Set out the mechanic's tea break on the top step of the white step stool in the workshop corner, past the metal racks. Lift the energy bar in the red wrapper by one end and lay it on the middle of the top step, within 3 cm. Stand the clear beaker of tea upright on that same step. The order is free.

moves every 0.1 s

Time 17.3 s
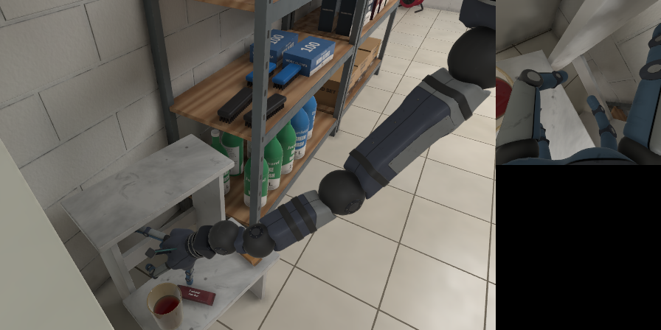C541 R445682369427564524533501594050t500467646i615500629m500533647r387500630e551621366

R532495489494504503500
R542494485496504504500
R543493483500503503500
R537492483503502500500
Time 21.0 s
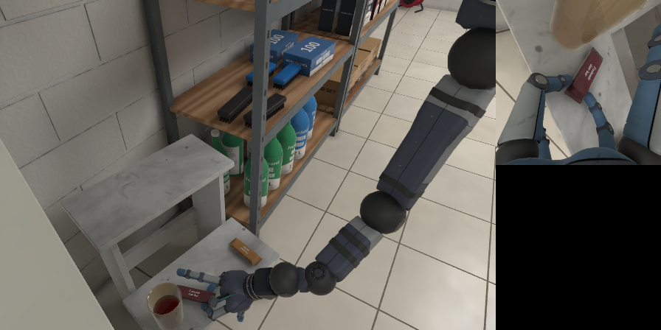C541 R477705353428567518524500597031t500476646i614500630m500523646r388500631e574634365

Rt500514493m500479489r506500505
R500500500i494500505r506500505
Ri494500505m500481491r505500504
Ri494500505r504500503
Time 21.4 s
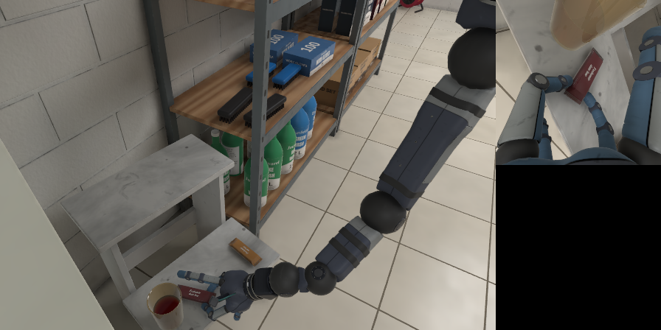C541 R477705353428567518524500597029t500477646i607500636m500522646r396500638e574634365

R502497500500501500500i493500505
R505492499500502500500
R511482498500503500500
R517471499501505500500i497500502r501500501
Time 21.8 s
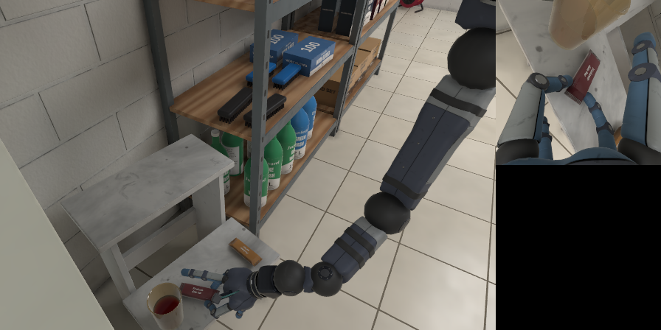C541 R481700353429567521527500596029t500477646i601500640m500522646r398500639e577635365

R517461501501506501500
R513455503500505502500t500515493i497500502m500479489
R505451505500503503500i499500501
R498449506501501503500
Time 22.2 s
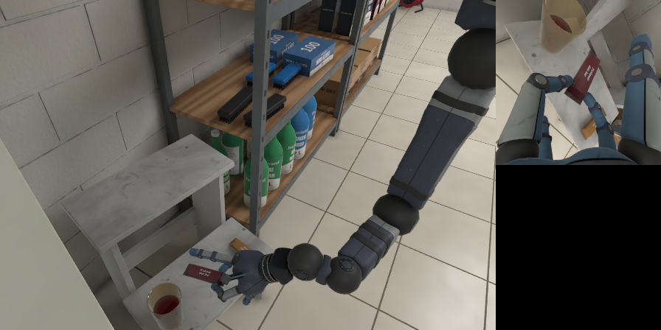C541 R485680355428565524533501595029t500477646i599500641m500522645r399500640e582637366

R492449504502499505500i501500499
R488449502503497506500
R487450502503497506500
R485450504502497506500i498500501
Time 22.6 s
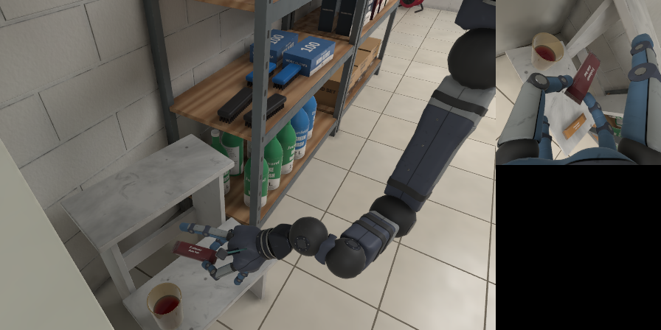C541 R480659356422559523528501596028t500477646i599500641m500522645r399500640e579635363

R483454507502498506500
R482459511502499506500i496500502
R484468512502500505500
R488479511501501503500
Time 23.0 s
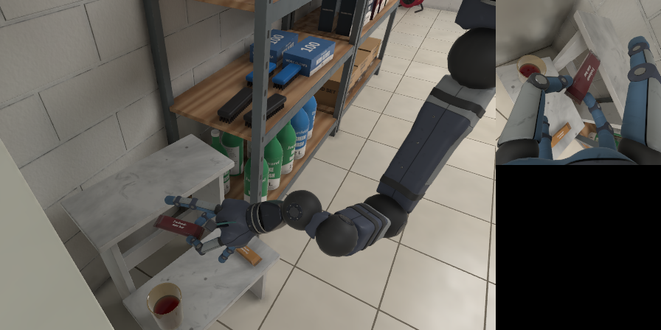C541 R473642360418552523527500596028t500477646i595500643m500522645r399500640e573632361

R492489507i497500501
R497496503
Ri497500501
Ri497500501
hold
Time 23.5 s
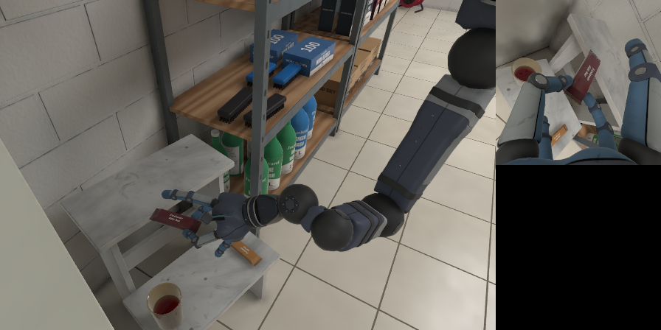C541 R472641361418552523527501596028t500477646i591500644m500522645r399500640e571631361

R497497502501500501500
R493493505501501501500
R485490514500502499500
R476489525499504497500
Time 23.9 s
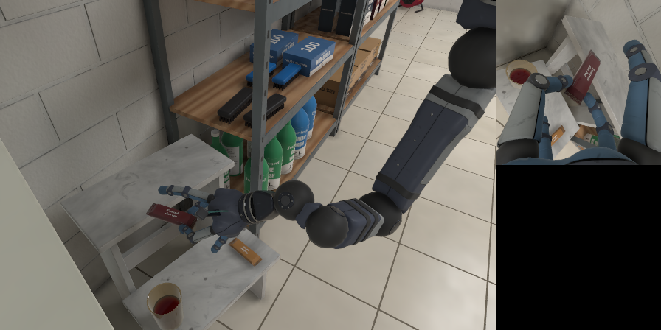C541 R469638364418552524529500596028t500477646i590500645m500522645r399500640e568630361

R470490535498506495500
R469492542497507494500
R472496544498508494500
R477502544498509496500
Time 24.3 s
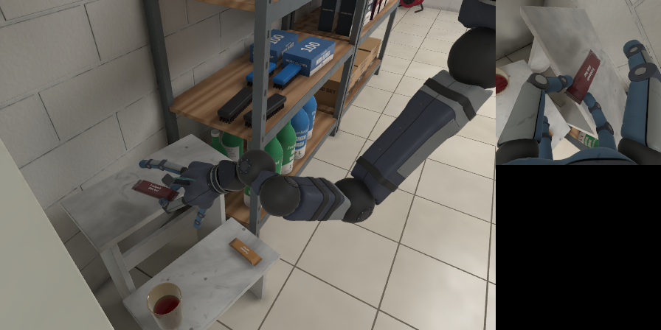C541 R456635381426559531538500592028t500477646i590500645m500522645r399500640e553622364

R484509538499508497500
R491516529499506498500
R496517519
R499513511500502500500m502479490
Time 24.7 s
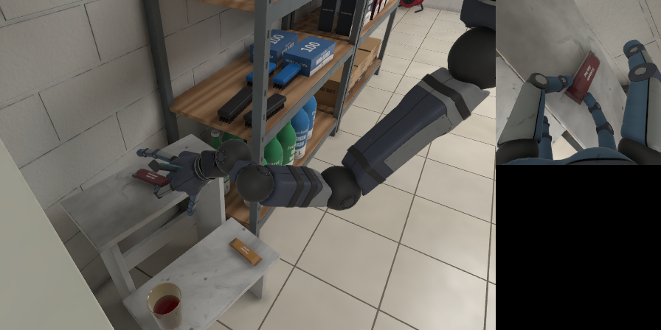C541 R451641394431562536547500589028t500477646i590500645m500522645r399500640e549620370

R500507505
hold
hold
hold
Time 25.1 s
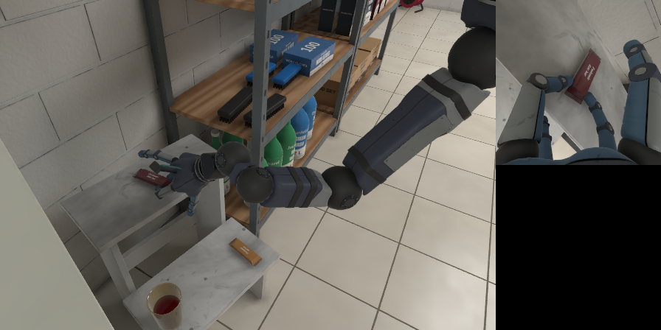C541 R451643396431562537547500588028t500477646i590500645m501522646r399500640e550621370

Rt500511495m499484492
R500500500501500502500t500504499m500494498
Rt500499500m500501500
hold
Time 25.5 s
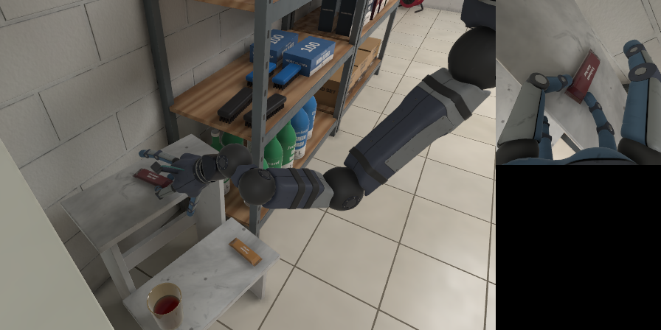C541 R451643396430561538547500588032t500476646i590500645m501523646r399500640e551622371

hold
Rt500499500m500500499
Rt500497500m501502500
R501499500t500492500i508500496m500508500r496500497
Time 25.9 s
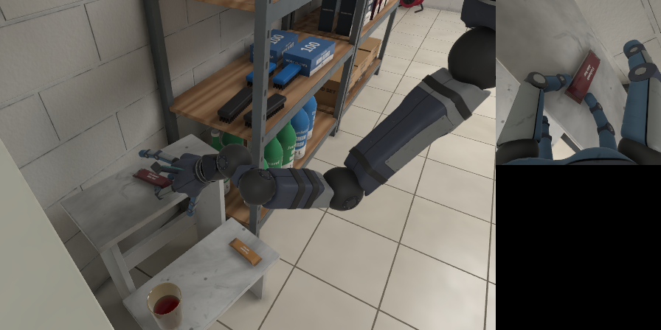C541 R451643396430561538547500588035t500473646i590500645m501525646r399500640e551622371

R502495498500498501500t500489500i514500493m500512500r493500495
R504490495501495502500t500488500i514500492m499513500r493500495
R507485489501491503500t500489500i513500491m499513500r492500494
R510483481501488504500t500489500i512500491m499512500
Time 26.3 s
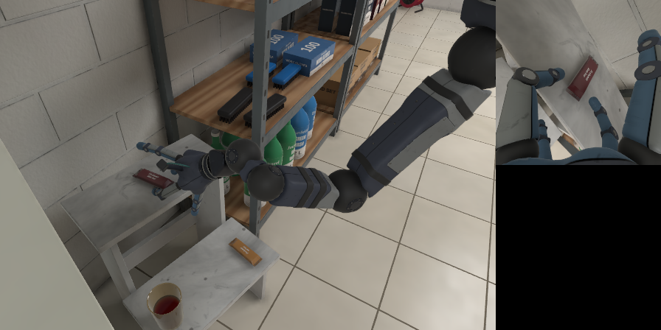C541 R453638392424558531539501592064t500459646i606500636m500539646r391500634e553624371

R512487470501485504500t500489500m500512500r496500496
R514493461501483503500t500488500i506500495m500512500r496500496
R515501456500482501500t500488500m500512500
R514508454499481499500t500488500m500513500
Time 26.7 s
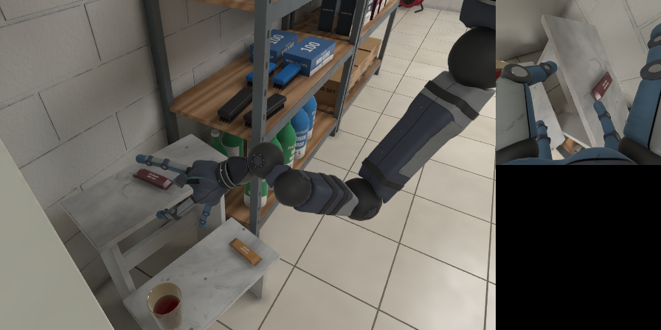C541 R459636375417555511514501599092t500445646i613500630m500553646r390500634e562630370

R512518456500483496500t500489500i501500499m500513500r496500496
R510528459500485494500t500489500m500512500
R507537465501487492500t500494500
R505544472501489490500t500497500
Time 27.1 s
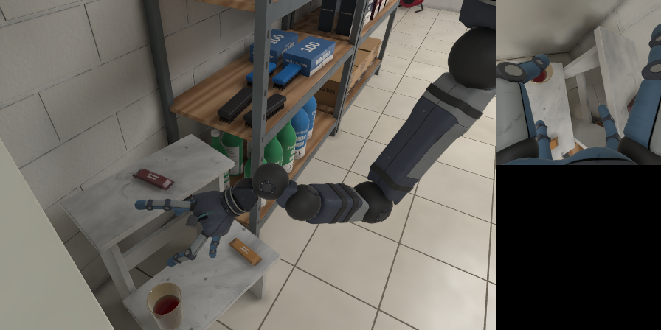C541 R463649358423563496493499600116t500434646i614500629m500566646r391500634e569634372

R503547476501490490500
R502547477501490492500r496500497
R503545479501490493500
R504541482500490494500
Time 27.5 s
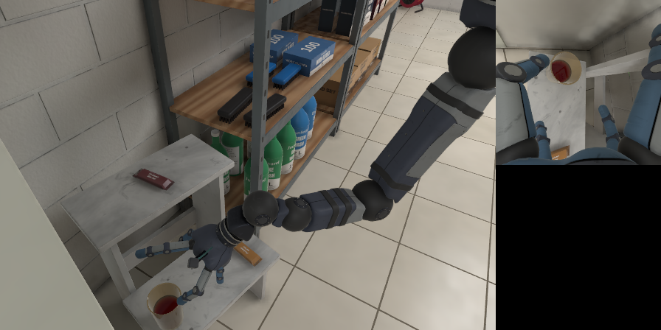C541 R465669348432572487479498598117t500433647i614500629m500566646r389500633e571634374

R503531487499491496500r496500496
R502521492499494497500
R501511497499497498500r496500497
hold
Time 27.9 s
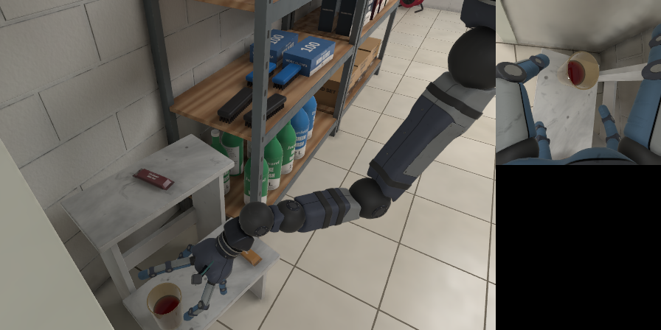C541 R466677345436574481472500596117t500433647i614500629m500566646r388500631e570634376

hold
Rr499500499
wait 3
R499500501
hold
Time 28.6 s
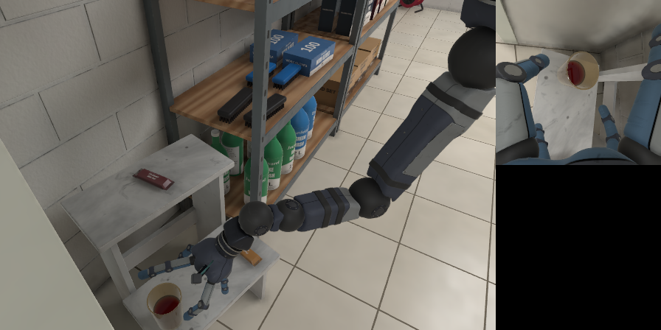C541 R465677345436574481472500596117t500433647i614500629m500566646r386500629e570634376

hold
hold
R497503499t500502500m500497500
R492507497t500505500m500494500
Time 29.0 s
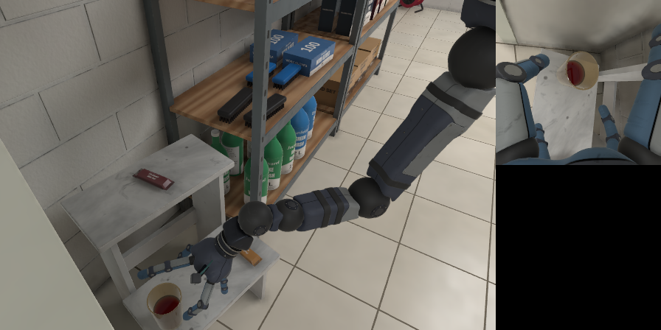C541 R465677345436574481472500596117t500434646i614500629m500566646r386500629e569634376

R485513496t500509500m500491500
R481517494t500510500m500494500
R482518495m500494500
R485515496t500497500m500496500
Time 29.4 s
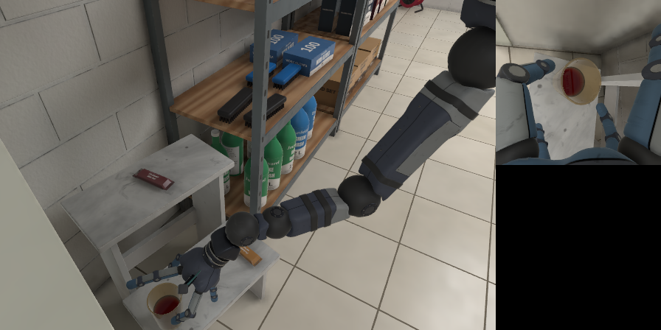C541 R458684343436574481472500596098t500444647i614500629m500558646r386500629e562630374

R490511497t500501500i497500503m500487500r504500503
R494507498t500497500i501500500m500498500r500500499
R497503499t500502500r499500499
Rt500502500
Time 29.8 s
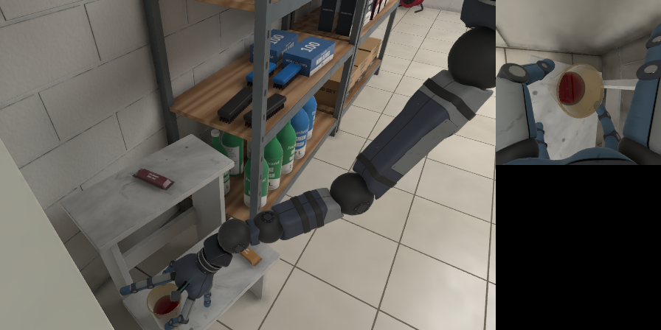C541 R455687342436574481472500596094t500442647i615500629m500553646r387500630e558628372

Rt500503500
hold
Rm500498500
Rt500504500m500495500
Rt500505500
Rt500505500m500495500
